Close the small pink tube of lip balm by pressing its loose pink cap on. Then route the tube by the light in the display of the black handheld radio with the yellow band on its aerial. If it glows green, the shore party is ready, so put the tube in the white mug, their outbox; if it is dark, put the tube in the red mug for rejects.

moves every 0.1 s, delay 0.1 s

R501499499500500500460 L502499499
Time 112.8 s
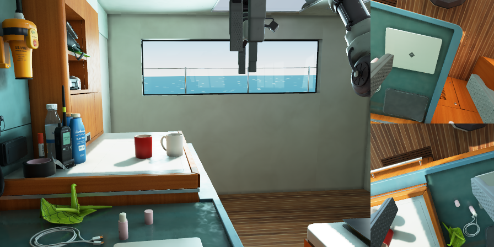C508 R544491483500600500508500400104e605423471 L521485373500600500508500400104e583416333

R498506498500500500460e497501501
R493517498500500500460e494503504
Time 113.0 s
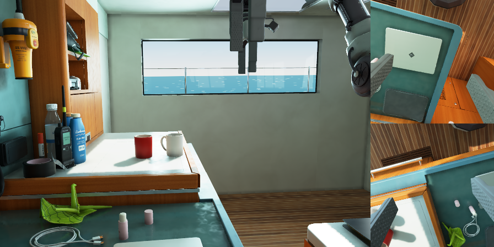C508 R544491483500600500508500400102e605423471 L521485373500600500508500400104e583416333

R486531496500500501460e490512514
R479542495500500502460 L501500499
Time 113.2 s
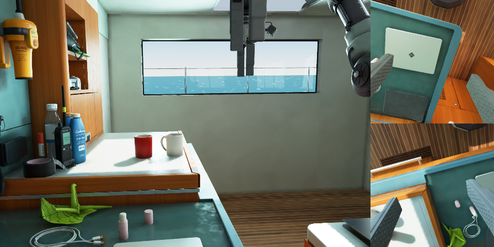C508 R542496483500600500508500400086e604423471 L521485373500600500508500400104e583416333

R475549493499499506500
R472551491499499512500
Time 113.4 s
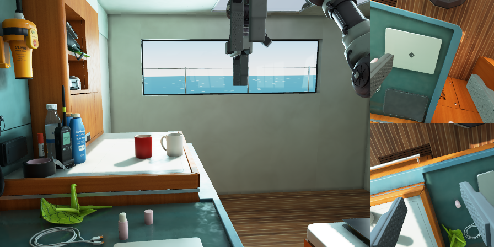C508 R537505482499600500508500400068e601427476 L521485373500600500508500400104e583417333

R470551488498498517500
R469549486498498520500
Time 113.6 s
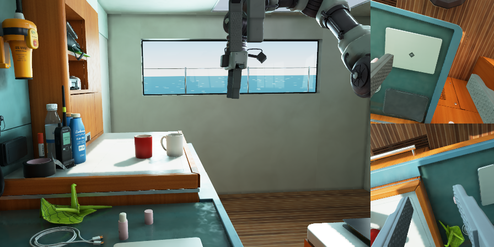C508 R531516481490600499509500400051e600434483 L520485374500600500508500400104e583417333

R468547484497498521500
R466546483497498522500
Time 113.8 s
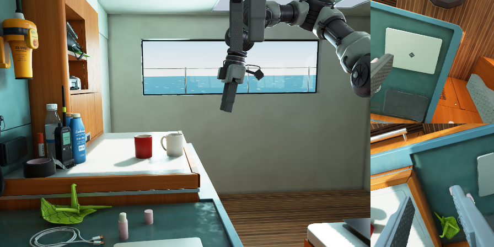C508 R525526478477597497511499401050e601443491 L521485374500600500508500400104e583416333

R465546484498498521500 L500500498
R464545484498498521500
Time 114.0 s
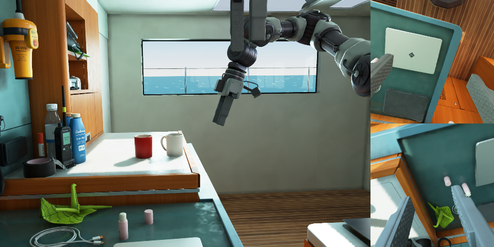C508 R518535475463593494512499401050e601454498 L521485373500600500508500400104e583416333

R464545484498498520500
R465544485498498519500
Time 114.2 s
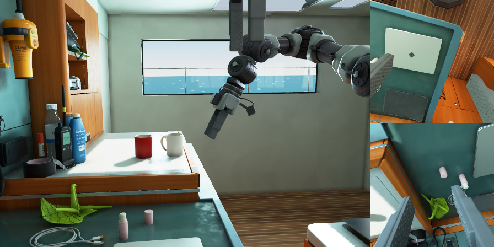C508 R509547471449585492514499401050e598472505 L521485373500600500508500400104e583417333

R468540487498499516500e490576512
R472533490499499513500e493591505
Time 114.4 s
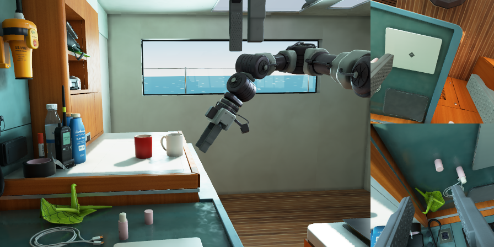C508 R503553469441580490515499401050e597478506 L521485373500600500508500400104e583416333

R475529491500499510500e495588498 Le498501502
R473531490500499509500e493581491
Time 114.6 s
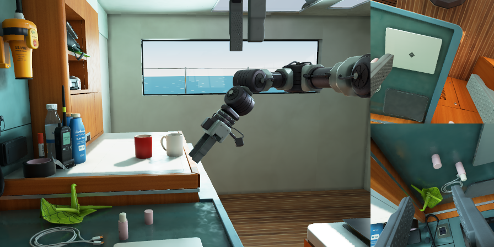C508 R498560467435575489516499401050e596495508 L521485373500600500508500400104e583417333

R468536489500500507500e487571484
R465543488500500505500
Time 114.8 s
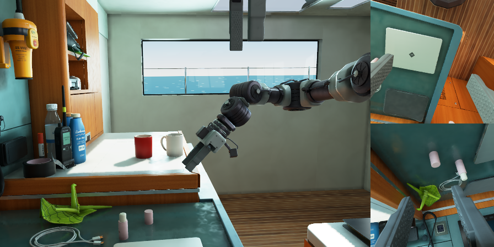C508 R492566466431572488516500401050e594511507 L521485374500600500508500400104e583416333

R462543488500500503500
R463542490
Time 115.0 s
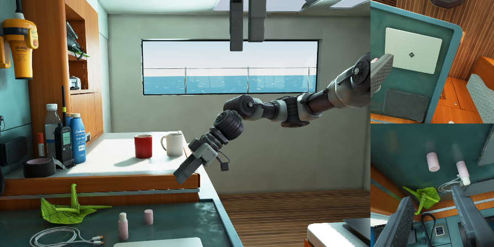C508 R483577463429570488516500401050e588530500 L521485373500600500508500400104e583416333

R466537491
R473529494
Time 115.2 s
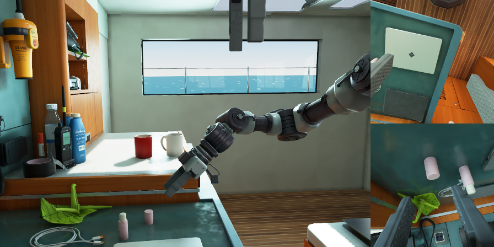C508 R477583461429569488516499401050e586535497 L520485373500600500508500400104e583416333

R481520496
R489511498
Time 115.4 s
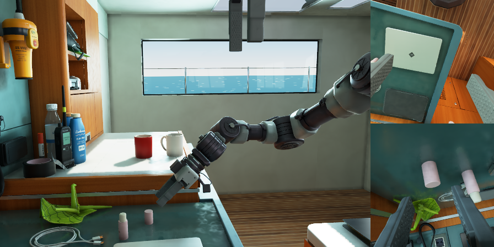C508 R471590460429569488516500401050e580542490 L521485373500600500508500400104e584416333

hold
hold
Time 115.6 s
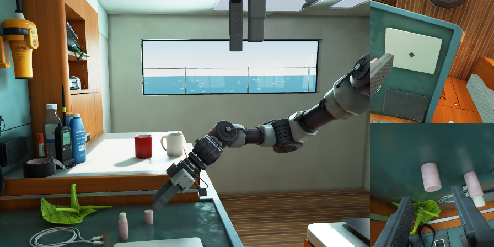C508 R469591460429569488516500401050e580543490 L521485373500600500508500400104e584416333

hold
hold
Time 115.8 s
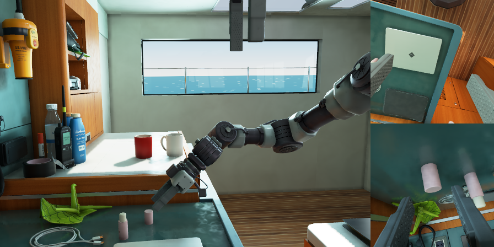C508 R469591460429569488516500401050e579543489 L521485373500600500508500400104e584416333

hold
R502498499
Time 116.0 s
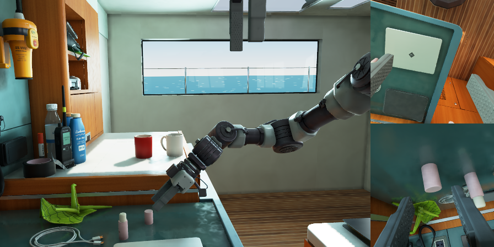C508 R469591460429569488516500401050e579543489 L521485373500600500508500400104e583416333

hold
hold
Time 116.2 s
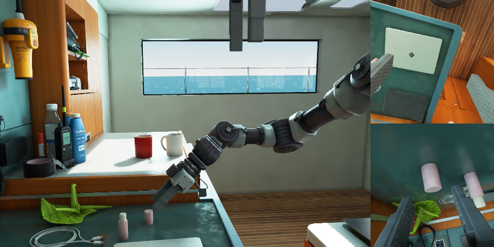C508 R469591460429569488516500401050e580543490 L521485373500600500508500400104e583416333

hold
R496505498
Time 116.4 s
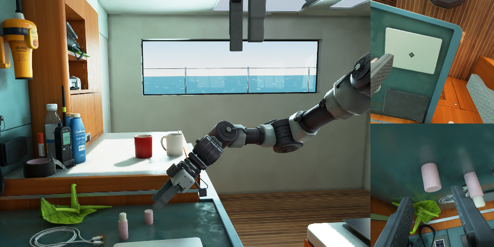C508 R470591460429569488516500401050e580543490 L521485373500600500508500400104e583416333

R490511497
R487514495
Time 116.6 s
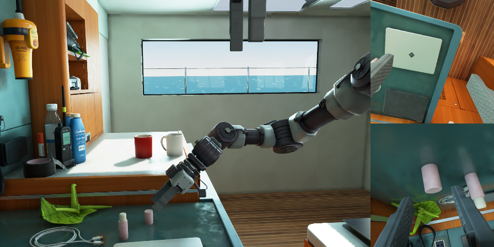C508 R468593459429569488516500401050e578544488 L521485373500600500508500400104e583416333

R488512496
R491511497
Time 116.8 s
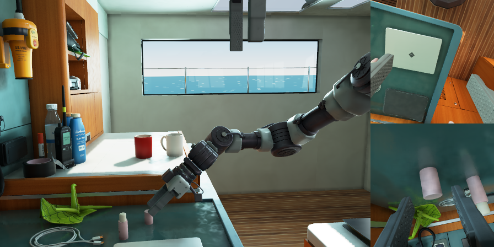C508 R465596459429569488516500401050e576546486 L521485373500600500508500400104e583416333

R493507497
R497503498
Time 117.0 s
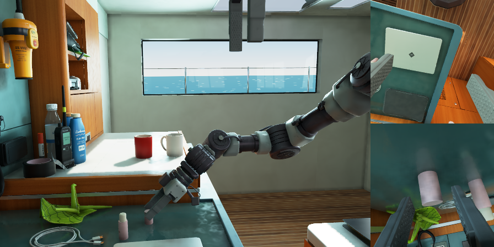C508 R463598458429569488516500401050e575547485 L521485373500600500508500400104e583416333

hold
hold
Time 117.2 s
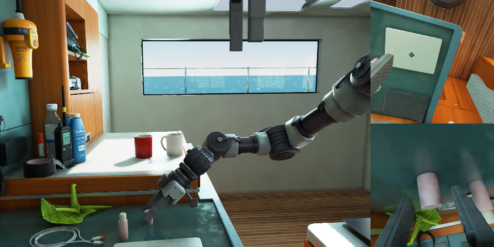C508 R463599458429569488516500401050e575547484 L521485373500600500508500400104e584416333

R501499499500499500460
R501499499500499500460
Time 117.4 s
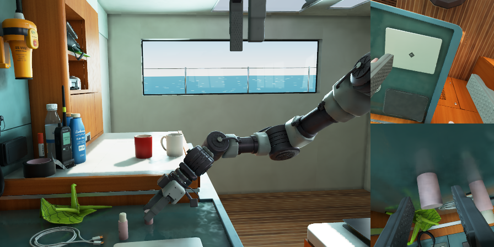C508 R463599458429569488517500401050e574547484 L521485373500600500508500400104e584416333

R501499500500500500460
R501498499500500500460
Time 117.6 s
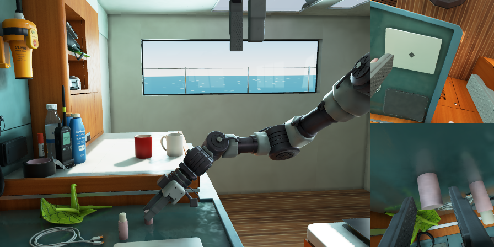C508 R463599458429569488517500401040e574547484 L521485373500600500508500400104e584416333

R501498499500500500465
hold
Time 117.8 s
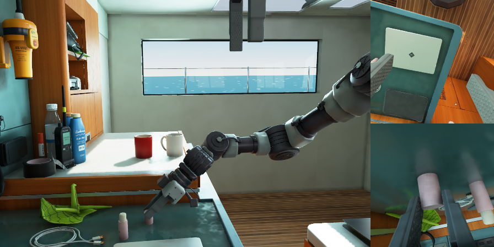C508 R463599458429570488517500401025e574547484 L521485373500600500508500400104e583416333

hold
hold
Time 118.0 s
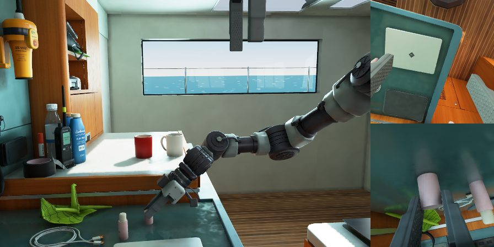C508 R463599458429570488517500401025e574547484 L521485373500600500508500400104e583416333

hold
hold
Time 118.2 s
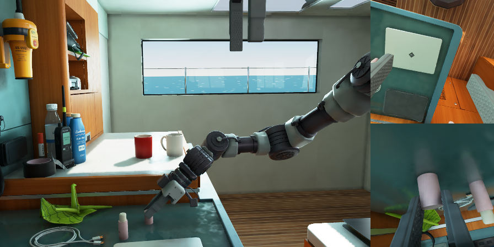C508 R463599458429570488517500401024e574547484 L521485373500600500508500400104e583416333

R500487498
R499473495
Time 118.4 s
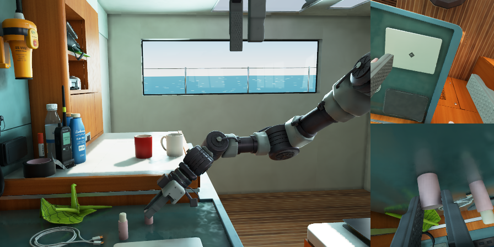C508 R463597458429569488517500401024e574547484 L521485373500600500508500400104e584416333

R494460488
R488456479
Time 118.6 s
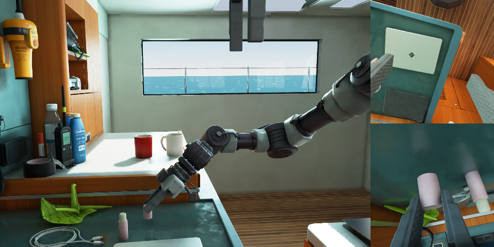C508 R462592457429569488517500401024e573546484 L521485373500600500508500400104e583416333

R480458470
R476466463
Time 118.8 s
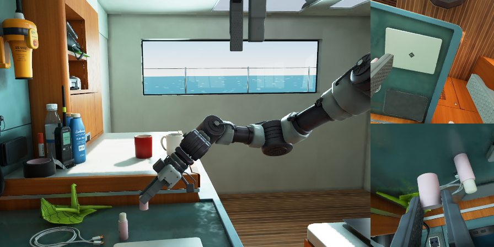C508 R459583453429569488517500401024e569543484 L521485373500600500508500400104e584416333

R476479462
R479491466
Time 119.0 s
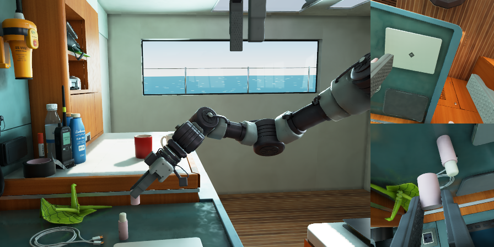C508 R454577445429569488517500401024e562542479 L521485373500600500508500400104e584416333

R486502476
R493508486
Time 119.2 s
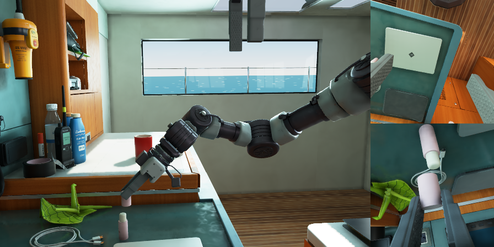C508 R449577439429570488517500401024e556542474 L520485373500600500508500400104e584416333

R499507494
hold
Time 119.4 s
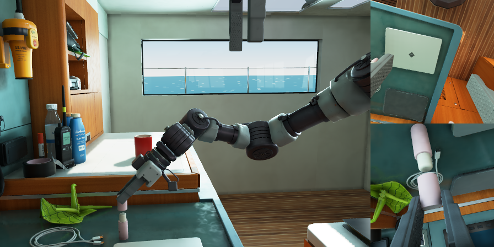C508 R448579436429570488517500401024e554543471 L521485373500600500508500400104e584416333

hold
hold
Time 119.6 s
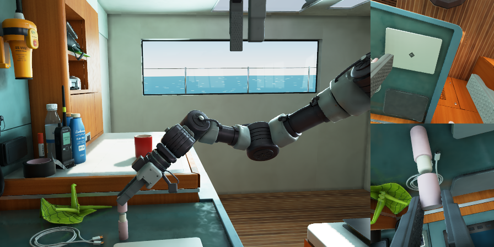C508 R448579436429569488517500401024e555544471 L521485374500600500508500400104e584416333

hold
hold
